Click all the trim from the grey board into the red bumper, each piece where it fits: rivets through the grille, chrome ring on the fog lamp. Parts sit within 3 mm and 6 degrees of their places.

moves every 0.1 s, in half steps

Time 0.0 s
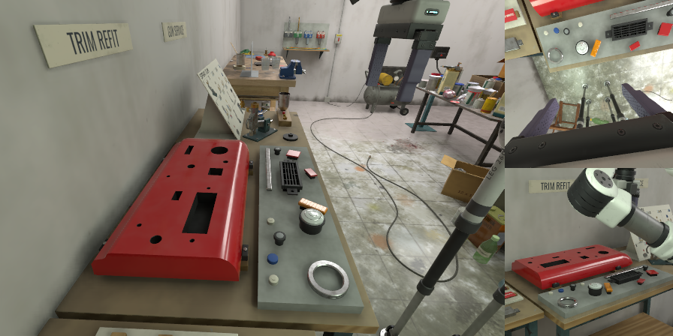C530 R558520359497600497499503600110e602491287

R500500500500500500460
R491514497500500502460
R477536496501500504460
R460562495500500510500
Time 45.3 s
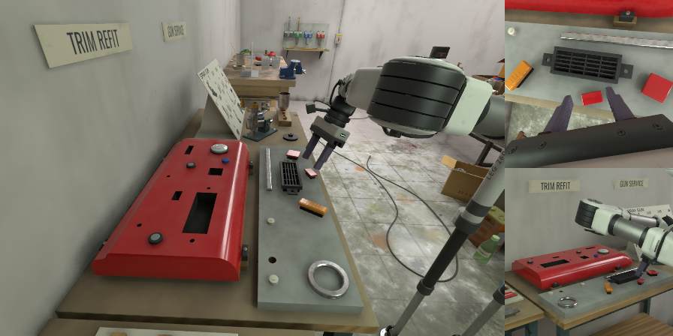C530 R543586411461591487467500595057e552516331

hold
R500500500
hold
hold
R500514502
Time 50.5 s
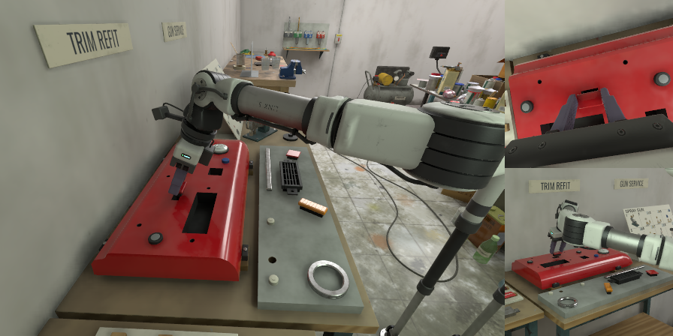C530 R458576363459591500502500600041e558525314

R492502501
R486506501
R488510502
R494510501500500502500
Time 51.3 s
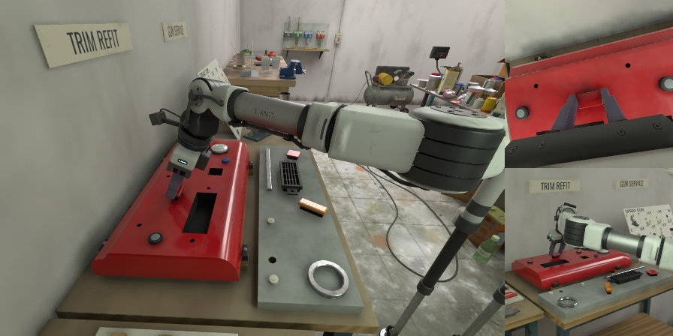C530 R456579363459591501502500600042e557527316

hold
R500504500
hold
hold
R500506500
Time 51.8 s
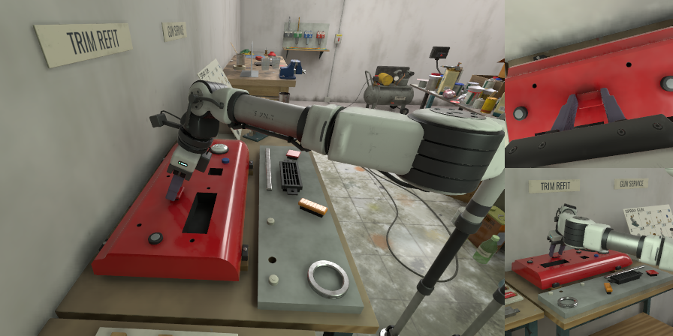C530 R456580363459591501502500600041e557527316

R500514500
R500524500
R500534500
R500542500
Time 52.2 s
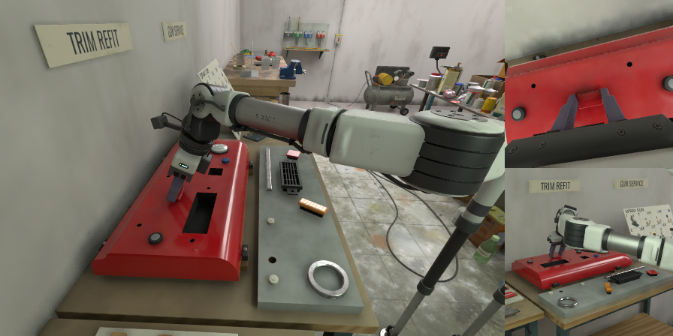C530 R456581363457590501502500600042e557528315

R500546500
R500548500
hold
hold
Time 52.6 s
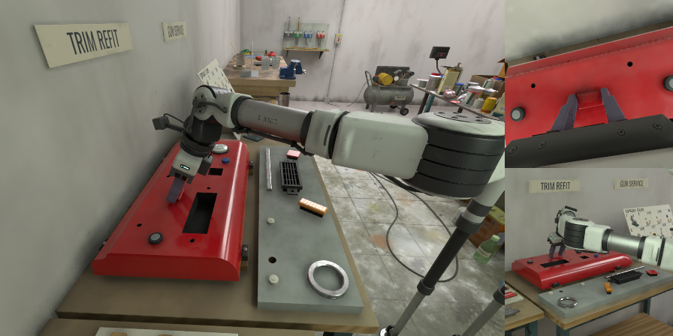C530 R456582363456590501502500600042e557529315

hold
R500520500
R500498500
R500494500
hold
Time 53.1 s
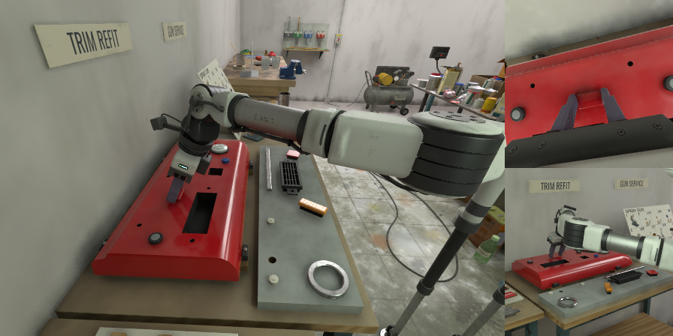C530 R456582363459591501502500600042e557528315

hold
R500500500
R500504500500500500511
R500506500
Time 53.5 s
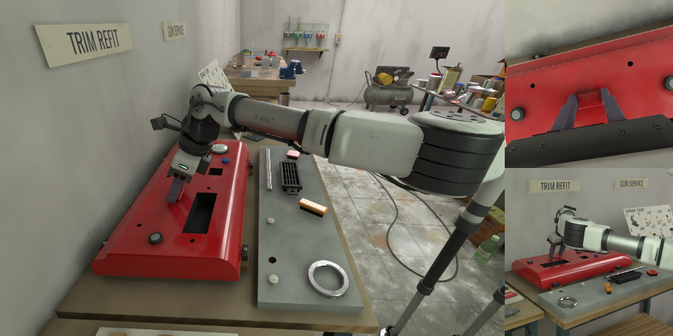C530 R456582363458591501502500600043e557528315

hold
R500506498500500498500
R501500496
R505474493
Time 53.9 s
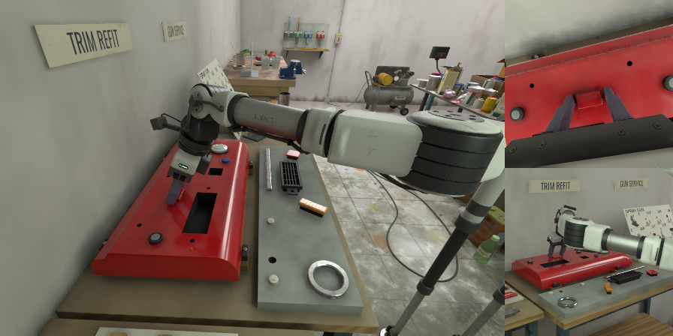C530 R456582363459591501502500600053e557528316

R516448489500498500535
R550454473500494500500
R582480457500492500500
R598498444500490498500
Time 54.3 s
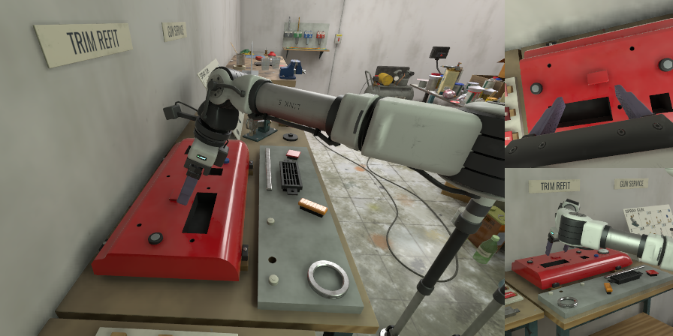C530 R468574356458591499497500600088e563522306

R602502443500488498500
R604502445500486498500e575490421
R604502445500486500500e578494427
R604502443502484498500
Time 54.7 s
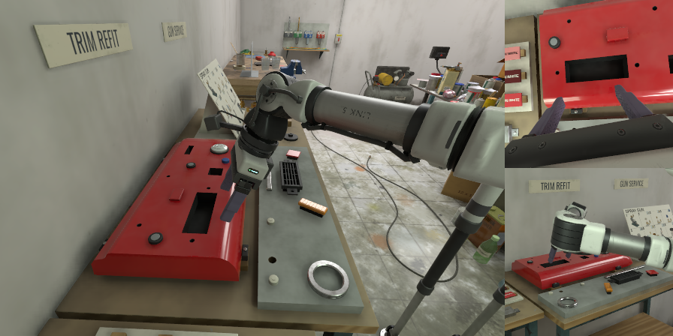C530 R490574344458591494487500599088e579520290

R602502443502484498500
R602500443500486498500
R602502443500486498500
R602502443500484498500
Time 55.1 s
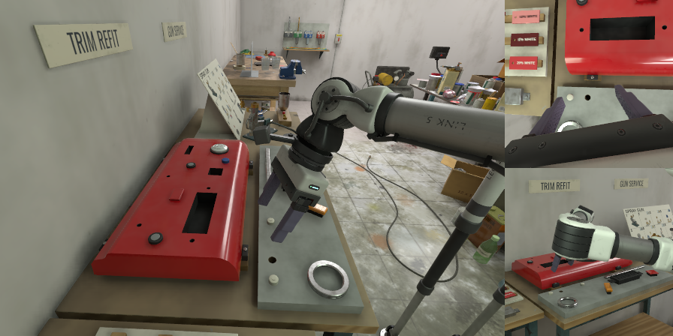C530 R511574332460591490477500597088e598517278

R602504443500486498500
R600516445500488498500
R592532449500488500500
R567548464500490500500
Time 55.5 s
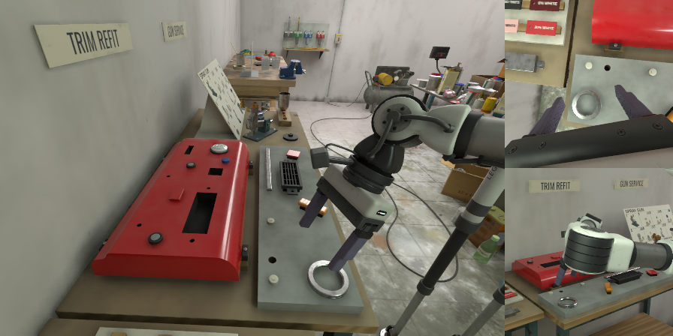C530 R531578321460591486468500595088e619518271

R541558478500492498500
R519552491
R508538497
R502520500500498500500
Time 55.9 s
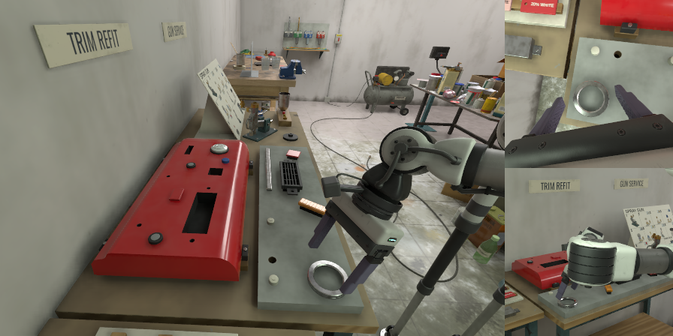C530 R534588320461591485465501594088e624523269

R502510500
hold
hold
hold
R500514500
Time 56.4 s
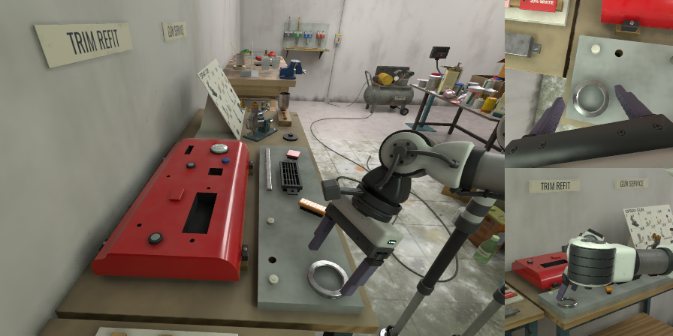C530 R535589319461591485465501594088e624523269

R500526500
R500530500
R500526500
R500518500
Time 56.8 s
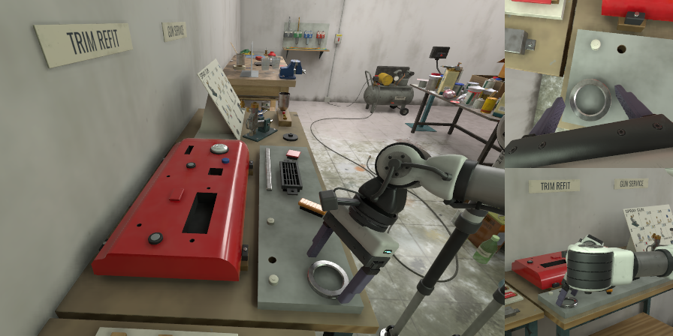C530 R535594319462591485464501593088e623527269

R500510500
hold
hold
R500500500500500500460
R500500500500500500460
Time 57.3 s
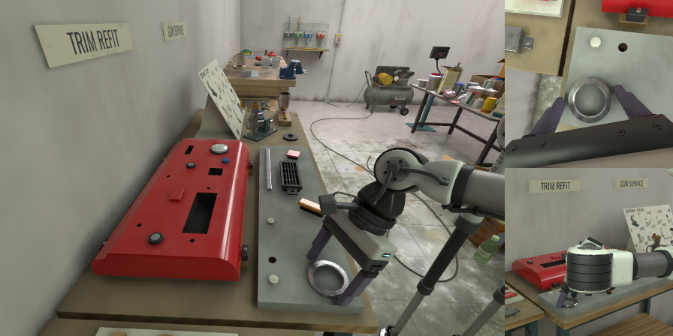C530 R535596319461591485465501593088e623527269

R500500500500500500460
hold
R500500500500500500460
R500500500500500500490
R500500500500500500490
R500500500500500500490
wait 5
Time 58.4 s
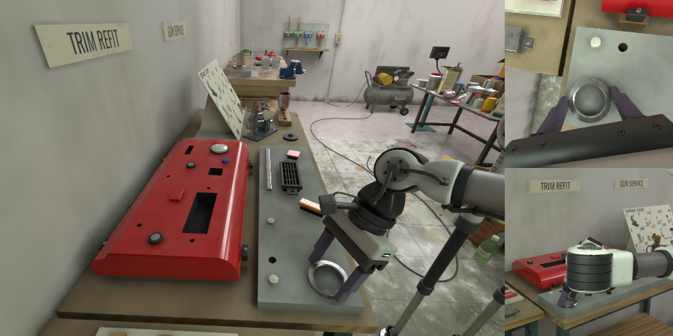C530 R535596319461591485464501593072e623527269

R498474502500502500500
R495448507500506500500
R487426521500508500500
R476420539500510500500
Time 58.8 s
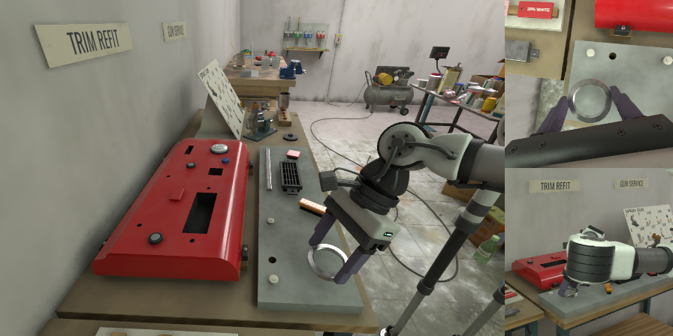C530 R533584322461591486469501595072e622522269

R463432564500514500500
R453454580500516500500
R449476588500516500500
R446490593500518500500
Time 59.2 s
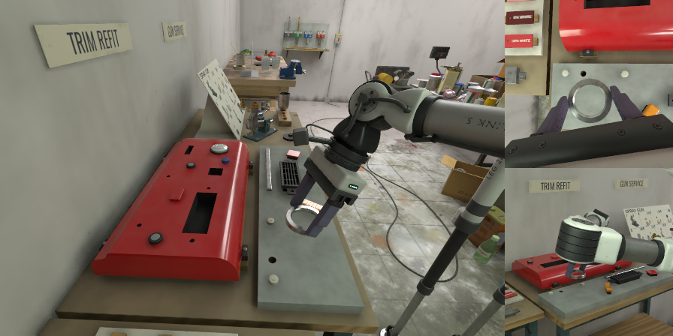C530 R523575340460591491480501598072e606517274

R446498595500520500500
R446500595500520500500
R446500595500520502500
R446500595500520502500
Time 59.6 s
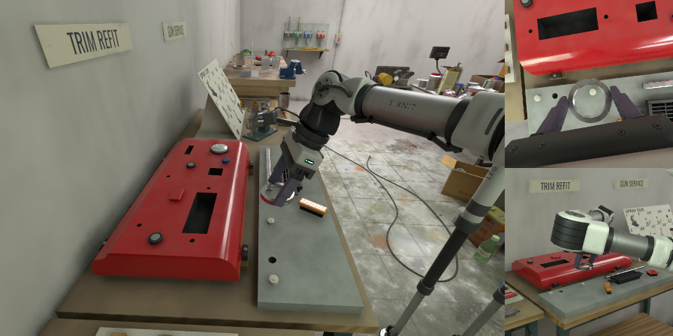C530 R511575360459591497494501600072e586516285

R446500593502520500500
R446500593502520500500
R446500595500520502500
R446500595500520502500
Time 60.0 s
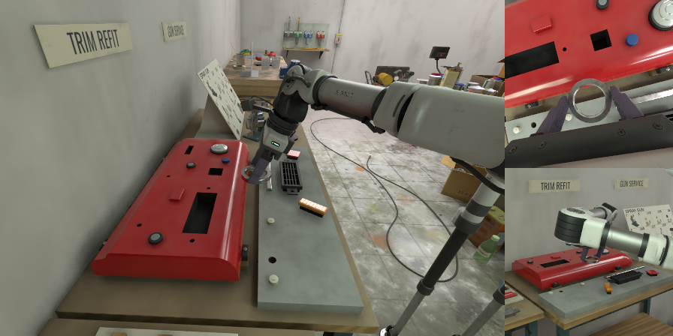C530 R499575380459591503509501600072e570518299

R446498595500520500500
R446498593500518500500
R446500595500518502500
R446500595502516502500
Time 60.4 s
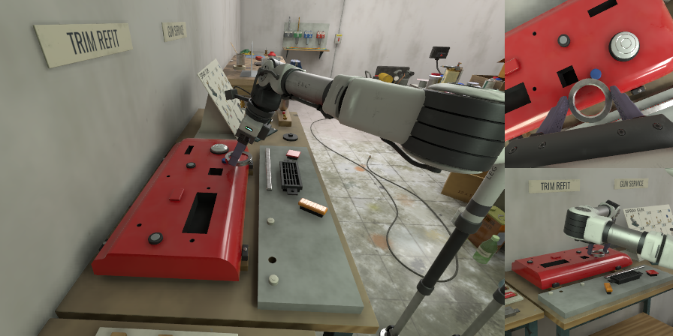C530 R488575400460591509523501597072e558520315

R448500593502516502500
R449500588500514502500
R456500573500510502500
R468498557500508502500
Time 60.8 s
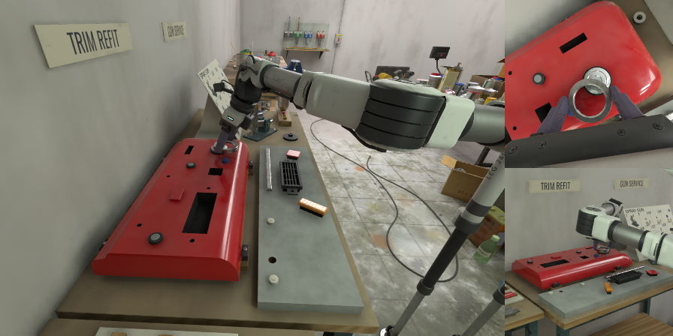C530 R478575417461591512531500595072e550522333

R476498539
R484498525500502500500
R490500514500502500500
hold
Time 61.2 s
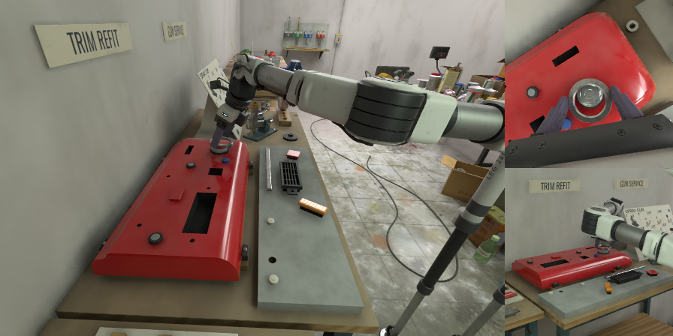C530 R475575422462591513534500594072e549523340

R498500500
hold
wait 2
R494504503
R489508504
